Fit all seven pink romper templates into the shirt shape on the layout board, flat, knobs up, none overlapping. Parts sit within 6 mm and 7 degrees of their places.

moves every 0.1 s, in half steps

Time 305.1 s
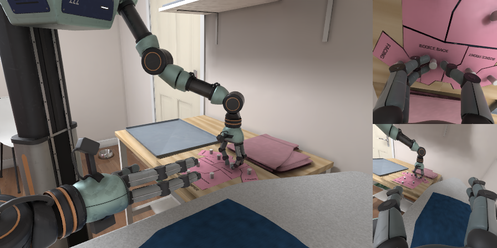C517 R488547345564507576575471440126t500425646i512574647m488574647e392504339 L542601460500600499435501576019t500519646i512482646m488483647e474509484

L498466501t500512500i500487500m500487500
L497448502499502498500t500516500i500484500m500484500
L489436506497502492500
L480432510495500486500i500493500
L470432513493498480500
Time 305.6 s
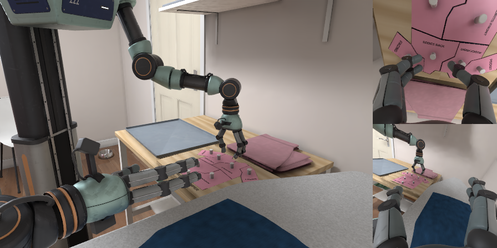C517 R488547344564507576575471440126t500425646i512574647m488574647e392504339 L540588460505600497436506576051t500535646i512467646m488467647e462514486

L465434514491500474500
L463438514490500470500
L463440514490500470500
L471454512490500477500
L482472509495500486500
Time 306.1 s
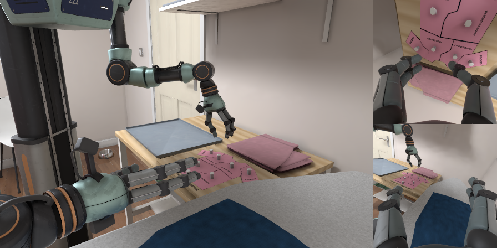C517 R487547345564507576575471440126t500425646i512574647m488574647e393504339 L532572463529595488440528575053t500536646i512466646m488466647e438519491

L494488505498500494500
hold
L500498503
hold
hold
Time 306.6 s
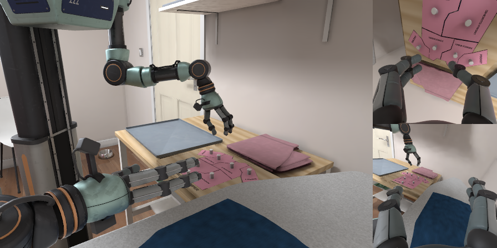C517 R488547344564507576575471440126t500425646i512574647m488574647e393504339 L531570464531594487440530575053t500536646i512466646m488466647e436519491

hold
hold
hold
hold
hold
